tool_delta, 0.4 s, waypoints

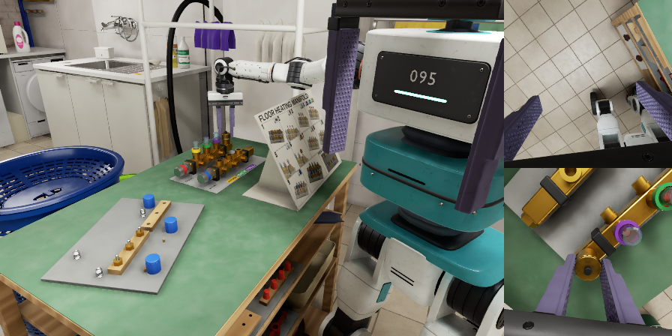R -98 440 1319, 0 100 0, -99 0 -13, 33. L 125 121 288, 0 100 0, -55 0 83, 128. Base. Camera 1328, 0 41 91, 100 -1 0

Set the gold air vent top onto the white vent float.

R500500501500500600490 L500500500 B500500500
